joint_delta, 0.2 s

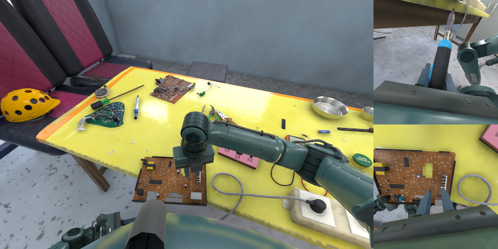R joints 47 27 -66 109 55 -102 68, 381 -79 669, 0 1 -100, 4 -100 -1, 24. L joints 5 36 -50 68 137 -49 -130, 311 119 470, 15 -93 -34, -99 -16 -1, 26. Torso joints 235. Base. Head -10 45. Camera 110 -14 1166, 70 -12 -71, -17 -99 0

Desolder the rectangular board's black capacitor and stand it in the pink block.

R510415468474484485574500 L500501500503500501502474 B500500500
